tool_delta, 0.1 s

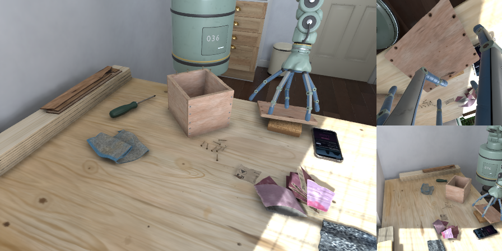R 355 456 703, -12 94 -31, -21 -33 -92, 138, tips 0 25 171, 121 -39 178, 59 81 192, -59 81 192, -121 -39 178. Camera 1261, 1 60 80, 100 -1 0

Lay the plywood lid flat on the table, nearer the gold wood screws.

R512495518502501497501t500499500i499500501m500500500r500500500l501500501
